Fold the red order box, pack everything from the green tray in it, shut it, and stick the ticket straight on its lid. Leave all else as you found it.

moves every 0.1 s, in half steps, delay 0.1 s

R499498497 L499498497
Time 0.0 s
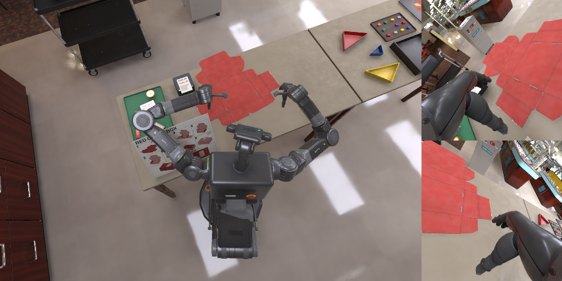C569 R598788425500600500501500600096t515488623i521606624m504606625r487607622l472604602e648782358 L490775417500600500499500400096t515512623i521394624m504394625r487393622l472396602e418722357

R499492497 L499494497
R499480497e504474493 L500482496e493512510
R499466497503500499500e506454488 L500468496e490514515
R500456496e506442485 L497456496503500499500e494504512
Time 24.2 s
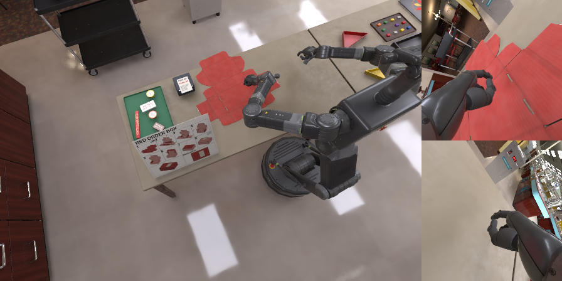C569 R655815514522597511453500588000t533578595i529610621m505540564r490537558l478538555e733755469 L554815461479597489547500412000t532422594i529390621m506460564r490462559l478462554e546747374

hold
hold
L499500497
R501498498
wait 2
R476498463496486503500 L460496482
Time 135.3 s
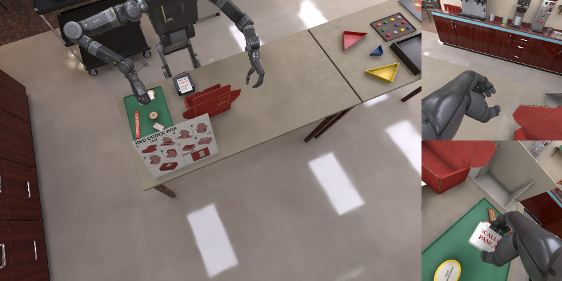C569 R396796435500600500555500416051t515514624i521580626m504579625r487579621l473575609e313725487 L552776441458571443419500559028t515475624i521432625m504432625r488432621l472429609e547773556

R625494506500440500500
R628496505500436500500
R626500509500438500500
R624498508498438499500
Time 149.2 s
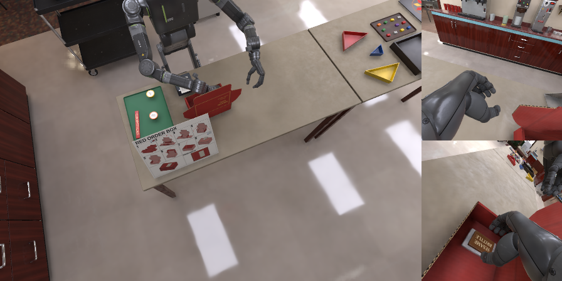C569 R495803440500600500591500542054t515512625i521581626m504581625r488582621l472584610e400752452 L552776441458571443419500559028t515475624i521432625m504432625r488432621l472429609e548773556

R393468476502522501500t500491500i500509500r500509500l500508499e388494485
R380490472503534499500
R378494471501544498500
R379498474500548500500
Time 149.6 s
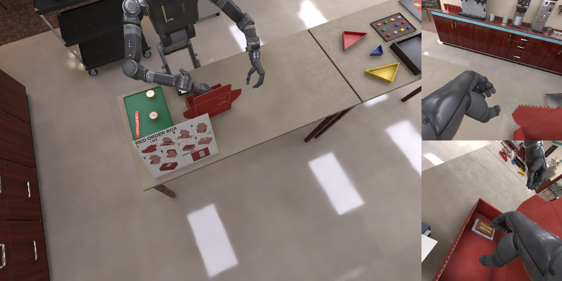C569 R473796434500600500597500524071t514504625i521590626m504589625r487591622l472591609e373752451 L552776440458571443419500559028t515475624i521432625m504432625r488432621l472429609e548773556

R381496473502550501500
R381496473502550501500
R380496472500548500500e390472540
R380496472500548500500
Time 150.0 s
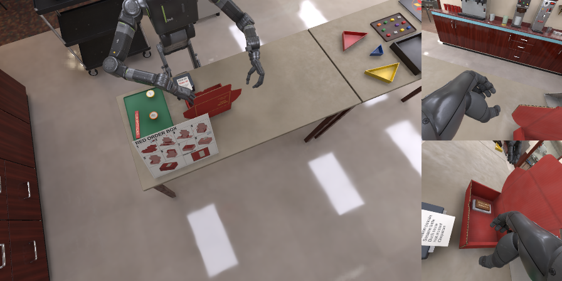C569 R447796428500600500599500487072t515503625i521590626m504590625r488591622l473591609e348748458 L552776441458571443419500559028t515475624i521432625m504432625r488432621l472429609e548772556

R381496473502550501500
R381496473501550503500
R380494472499550502500
R381494473500548500500
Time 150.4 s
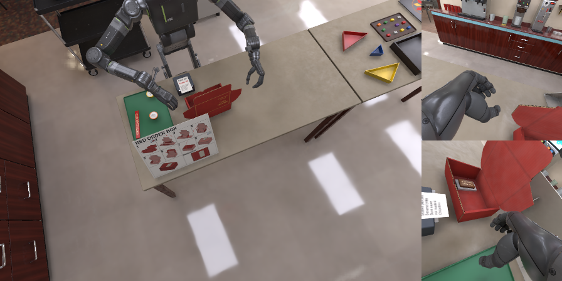C569 R422795421500600501588500452072t515503625i521590626m504590625r488591622l473591609e329740470 L552776440458571443419500559028t515475624i521432625m504432625r488432621l472429609e548772556

R389494475500546500500
R404496477499540502500
R426496482500530500500
R458496490500518500500
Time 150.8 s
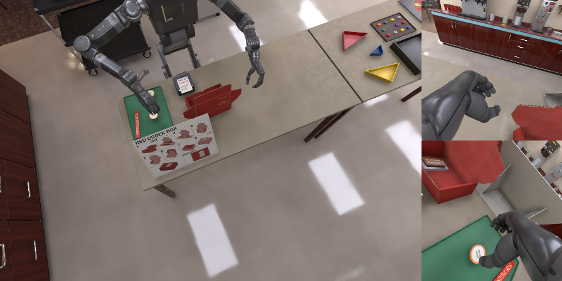C569 R399795416500600500568500427072t515503625i521590626m504590625r487591622l473591609e319732479 L552776441458571443419500559028t515475624i521432625m504432625r488432621l472429609e548772556

R487498498
hold
hold
R503536499
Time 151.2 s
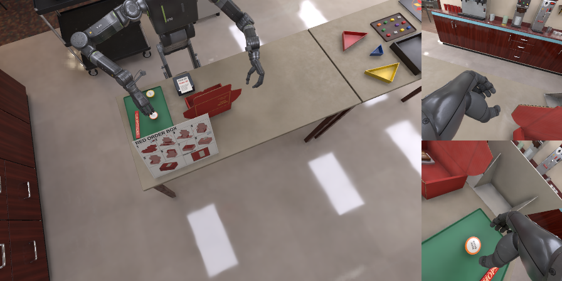C569 R396794415501600500564500423072t515503625i521590626m504590625r488591622l473591609e318731480 L552776440458571443419500559028t515475624i521432625m504432625r488432621l472429609e548772556

R505574496
R505592496
R503586495
R503572499
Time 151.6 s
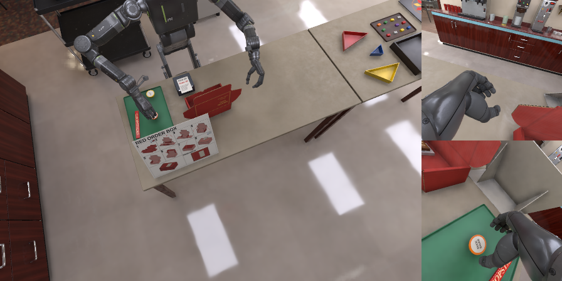C569 R397810414500600501564500423072t515503625i521590626m504590625r487591622l473591609e322739477 L552776440458571443419500559028t515475624i521432625m504432625r488432621l472429609e548772556

R501554503e514520491
R501538503
R500526500
R501516503
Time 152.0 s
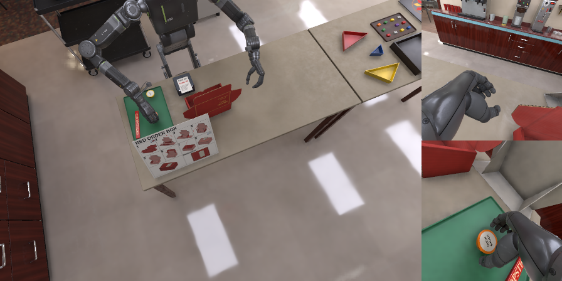C569 R397821414500600501564500423072t515503625i521590626m504590625r487591622l473591609e324743476 L552776440458571443419500559028t515475624i521432625m504432625r488432621l472429609e548772556

hold
hold
R499496502t500502500i500498500m500497500r500497500l500497501
Rt500507500i500493500m500492500r500491500l500492501
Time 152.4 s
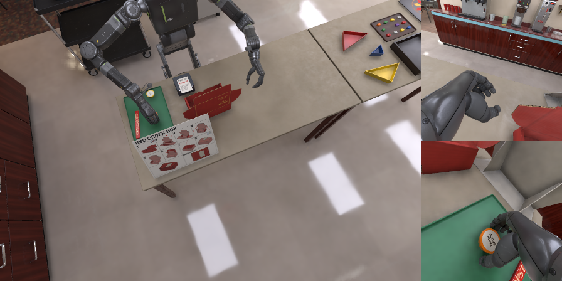C569 R397823414500600500564500423072t515503625i521590626m504589625r488591621l473590609e324743476 L552776440458571443419500559028t515475624i521432625m504432625r488432621l472429609e548772556

Rt500511500i500489500m500488500r500488500l500489500
Rt500511500i500489500m500488500r500488500
Rt500510500i500489500m500495500r500495500
Rt500508500i500495500m500495500r500495500
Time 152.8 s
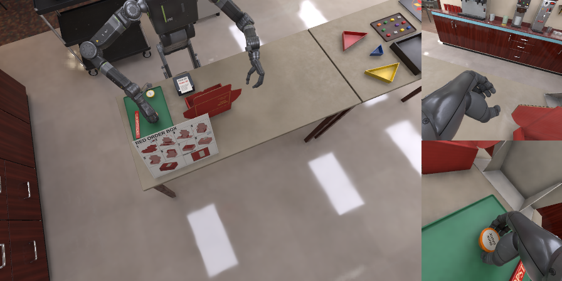C569 R397823414500600500564500423047t515515625i521578626m504577625r488577622l473579609e324743476 L552776440458571443419500559028t515475624i521432625m504432625r488432621l472429609e548772556

Rt500498500i500499500r500496500l500497500
Rt501504499i500497499m500498499r500494500l500494500
Rt501510498i499493499m501498499
Rt502517497i499491498m501497499
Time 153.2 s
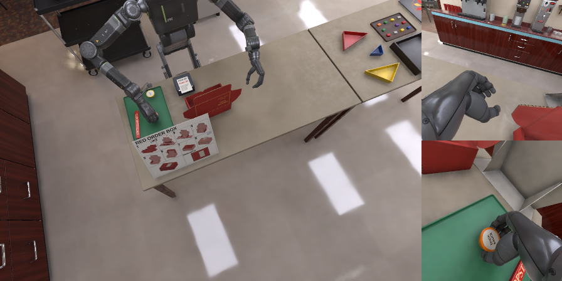C569 R397823414500600500564500423044t515516624i521576625m504574625r488572622l473574609e324743476 L552776440458571443419500559028t515475624i521432625m504432625r488432621l472429609e548772556

R502496501t501515498
R502486501t501515497i500488498m500494499r500497500l500497500
R502472501t501515498
R499454502
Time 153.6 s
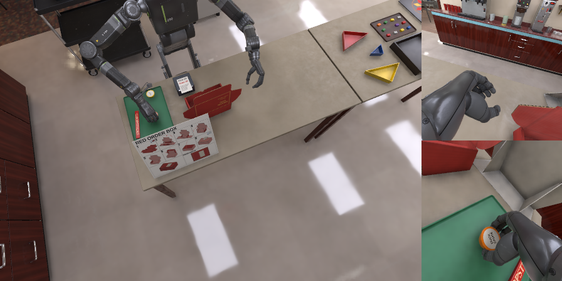C569 R397820414500600500564500423041t515519624i521576625m504574625r488569622l473571609e323742476 L552776440458571443419500559028t515475624i521432625m504432625r488432621l472429609e548772556

R499438502m500494499
R499428502
R502430501
R502456501
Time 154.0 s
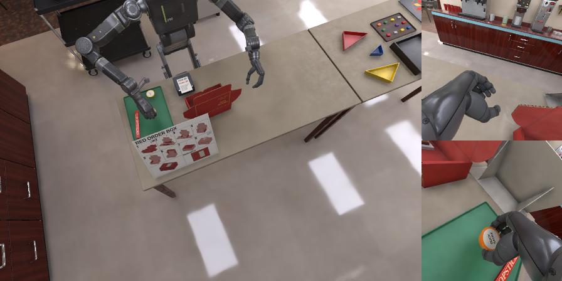C569 R397806414500600500564500423041t515518624i521576625m504573625r488569622l473570609e321736478 L552776440458571443419500559028t515475624i521432625m504432625r488432621l472429609e548772556

R501484503t500514498i499489499m500495499
Rt500513498i499490499m500496499
hold
R504492502500498500500t500511498
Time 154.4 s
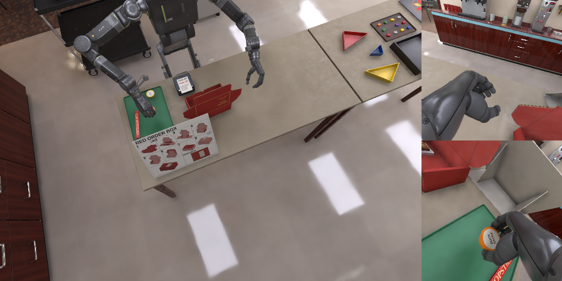C569 R397805414500600500564500423042t515518624i521576626m503573625r488569622l473570609e320735478 L552776440458571443419500559028t515475624i521432625m504432625r488432621l472429609e548772556

R521462507500492500500i500491499
R543436513500482500500t500510499
R571448523500464500500t501511499
R595476529500446500500
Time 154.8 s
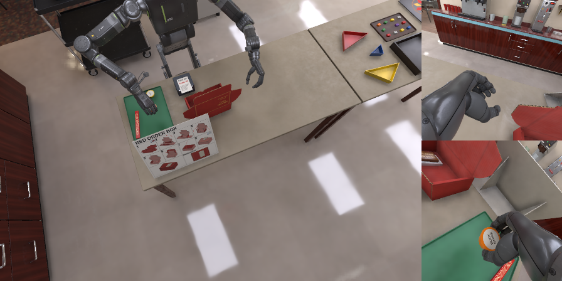C569 R405796416500600500575500433042t514517624i521575626m504573625r488569622l473570609e323736475 L552776441458571443419500559028t515475624i521432625m504432625r488432621l472429609e548772556

R605494532500438500500
R606498530500438500500e566532446
R605500532500438500500
R605498532500438500500t501510499i500493499m501497499
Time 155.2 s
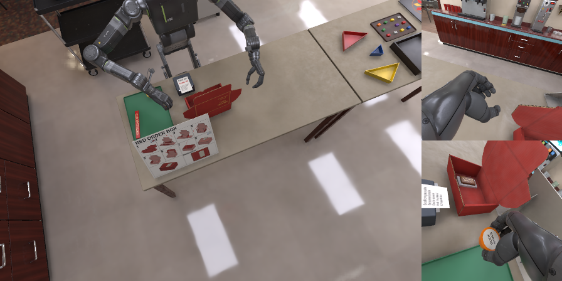C569 R428795423500600501596500473042t515517624i521575626m504573625r488569622l473570609e336743464 L552776440458571443419500559028t515475624i521432625m504432625r488432621l472429609e548772556

R606496534500438500500
R604496533500438500500
R604498533500438500500i499493499
R604500533498440499500
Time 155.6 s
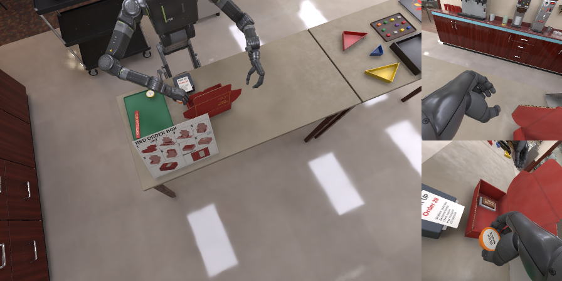C569 R451795430499600501598501520042t515517624i522576626m504573625r488569622l473570609e358749454 L552776440458571443419500559028t515475624i521432625m504432625r488432621l472429609e548772556

R601516532498456499500
R593538530500474500500e596518489
R560572519500488500500e566528503
R523596507e533540515
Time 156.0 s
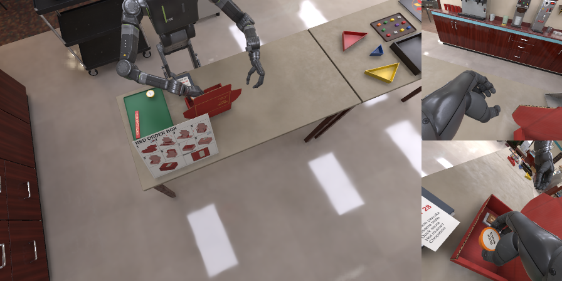C569 R470804435499600501591501542042t515517624i521576626m504573625r488569622l473570609e378754451 L552776441458571443419500559028t515475624i521432625m504432625r488432621l472429609e548772556

R501592503499500497500e513540518
R496570500
R496548500
R497536501t501508499i500494499m500497499
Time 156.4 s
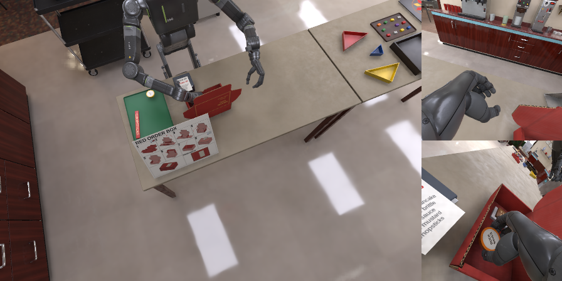C569 R470820435500600501591500542042t515517624i521576626m504573625r488569622l473570609e381761455 L552776441458571443419500559028t515475624i521432625m504432625r488432621l472429609e548772556

R499516502t500503500i500498500m500499500
Rt500499500i500501500m500501500r500501500l500501500
Rt500499500i500501500m500502500r500502500l500502500
Rt500498500i500502500m500502500r500503500l500503500
Rt500498500i500502500m500503500r500503500l500503500
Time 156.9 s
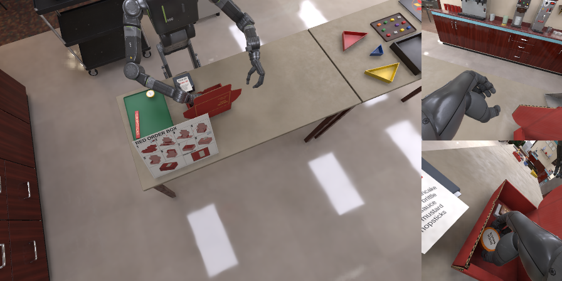C569 R470823435500600500591500542046t515515624i521577626m504575625r488570622l473572609e381762455 L552776441458571443419500559028t515475624i521432625m504432625r488432621l472429609e548772556

Rt500495500i500506500m500506500r500507500l500507500
Rt500491500i500509500m500511500r500516500l500514501
Rt500493500r500513500
Rr500510500l501507500
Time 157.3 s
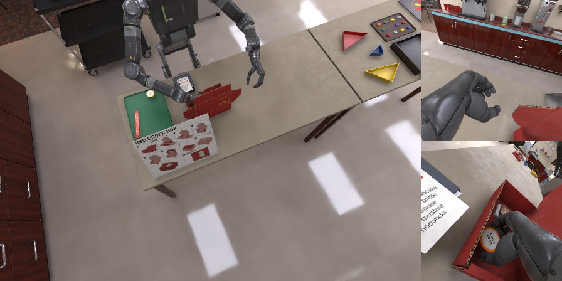C569 R470823435500600500591500542060t515509624i522585626m504583625r488581622l472584610e381762455 L552776441458571443419500559028t515475624i521432625m504432625r488432621l472429609e548772556

Rl500503499
hold
R497490501
R499452502
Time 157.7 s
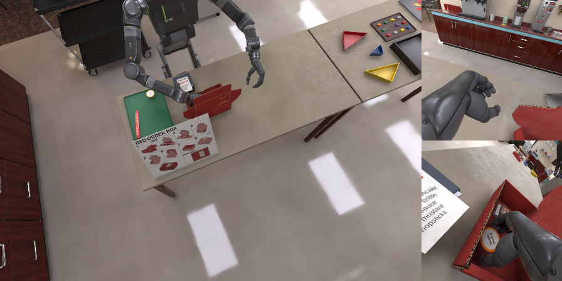C569 R470822435500600500591500542066t515506624i522587626m504587625r487587622l472589609e381762455 L552776441458571443419500559028t515475624i521432625m504432625r488432621l472429609e548773556

R496410500
R482388495500502500500
R460390491500508500500t500497500i499503499m500504500r500504500l500503499
R429422481500528500500e416460497
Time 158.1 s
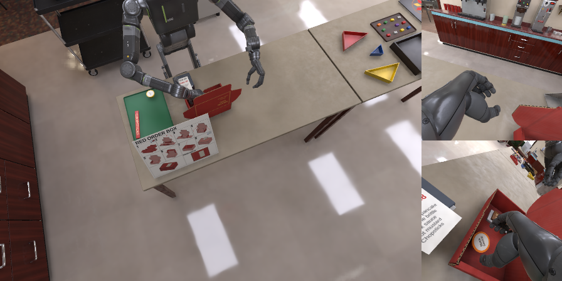C569 R468804435500600500591500541066t515506624i522587626m504587625r487587622l472589609e374754452 L552776441458571443419500559028t515475624i521432625m504432625r488432621l472429609e548772556

R401462474502550501500r500503500e386470516
R384486472502560501500i500501500e378476532
R382492471500560500500
R383494469500560500500
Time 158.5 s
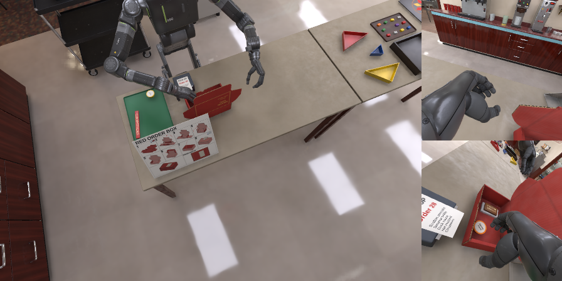C569 R446796429500600500600500506072t515503624i521590625m504590625r487591622l472592608e349747458 L552776441458571443419500559028t515475624i521432625m504432625r488432621l472429609e548772556

R387496471500560500500
R387496471500562500500
R387494471500560500500
R385494470502560501500
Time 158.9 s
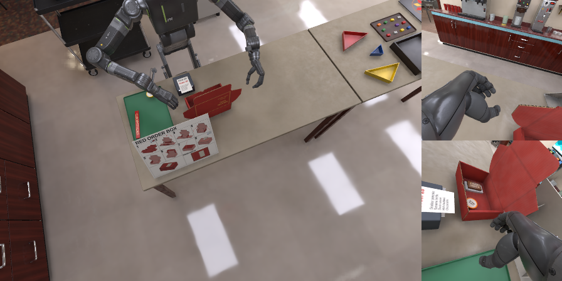C569 R422795422500600500592500461072t515503624i521590625m504590625r487591622l472592608e329740469 L552776440458571443419500559028t515475624i521432625m504432625r488432621l472429609e548772556

R390494473500558500500
R403494475500552500500
R424494481500542500500
R455496488499526502500
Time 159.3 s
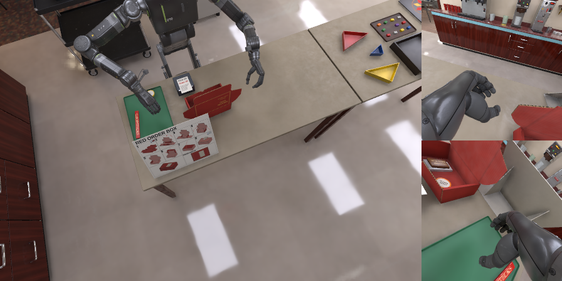C569 R400795416501600501570500428072t515503624i521590625m504590625r487591622l472592608e319732479 L552776441458571443419500559028t515475624i521432625m504432625r488432621l472429609e548772556

hold
hold
hold
R492498541500484500500
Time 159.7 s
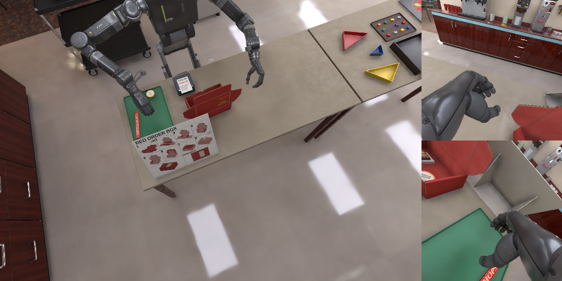C569 R396794415500600500564500423072t515503624i521590625m504590625r487591622l472592608e318731479 L552776440458571443419500559028t515475624i521432625m504432625r488432621l472429609e548772556

R484498584500470500500
R478498608500462500500
R479498615500460500500
R479498615502460501500
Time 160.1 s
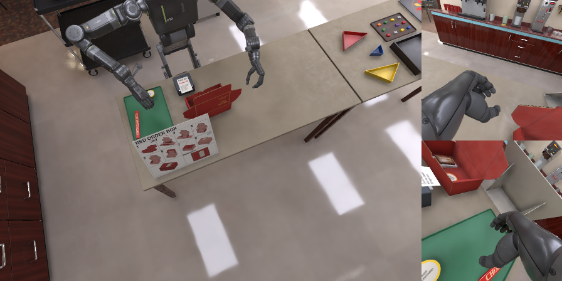C569 R392794432500600500579500439072t515503624i521590625m504590625r487591622l472592608e311720490 L552776441458571443419500559028t515475624i521432625m504432625r488432621l472429609e548772556

R480498609503460499500e479444554
R483500595503466499500
R488498575501474498500
R493498544502484501500
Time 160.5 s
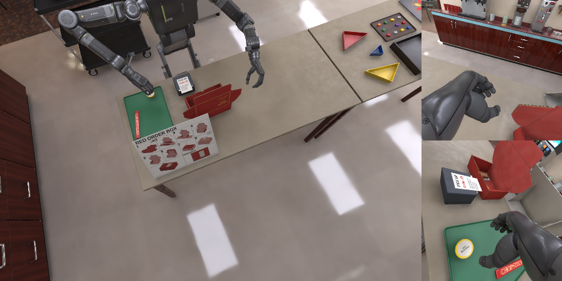C569 R388794453500600500592500461072t515503624i521590625m504590625r487591622l472592608e308709500 L552776441458571443419500559028t515475624i521432625m504432625r488432621l472429609e548772556

R499500515502494501500
hold
hold
hold
